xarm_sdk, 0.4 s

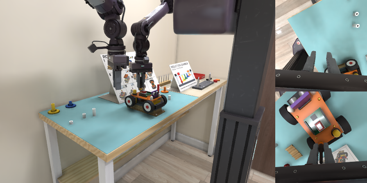R 379 -30 116, 0 0 -100, 50 86 0, 13. L 294 223 181, 0 0 -100, 87 -50 0, 27. Base. Camera -200 694 364, 61 -74 -29, -77 -64 1
right.set_servo_cartesian([379.2, -30.2, 115.5, 179.9, -0.1, 149.7])
right.set_gripper_position(98)
left.set_servo_cartesian([294.0, 223.3, 181.1, -180.0, 0.0, 60.0])
left.set_gripper_position(206)
base.move(0.0, 0.0, 0.0)

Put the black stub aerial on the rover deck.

right.set_servo_cartesian([379.1, -30.2, 111.8, 180.1, 0.3, 149.7])
right.set_gripper_position(0)
left.set_servo_cartesian([294.0, 223.5, 181.1, -180.0, 0.0, 60.0])
